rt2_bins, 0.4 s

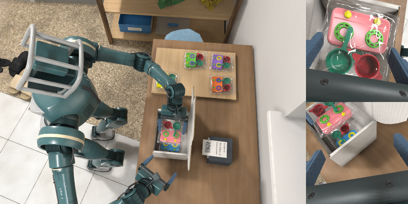R 463 -284 204, 47 67 -58, 82 -57 1, 110. L 500 -103 145, -6 -57 -82, -100 9 0, 100. Base. Camera 471 -474 1319, -5 40 -92, 100 5 -3

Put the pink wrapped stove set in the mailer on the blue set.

0 128 128 128 128 128 128 0 126 124 113 128 128 128 45 128 128 128
